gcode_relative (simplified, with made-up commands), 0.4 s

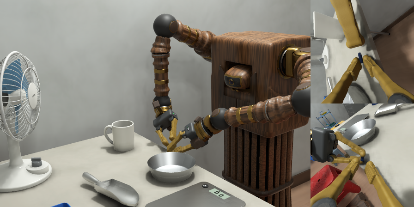R 449 -19 38, 43 81 -40, 56 -59 -59, 14. L 470 30 21, 51 -63 -59, -73 6 -68, 6. Camera 1210 1068 567, -52 -80 -28, -83 56 -4

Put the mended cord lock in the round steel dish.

T1 G91 G1 X-1.1 Y-0.7 Z0.2
T2 G91 G1 X0.0 Y0.0 Z0.0 A0.0 B0.0 C0.0 S0.0
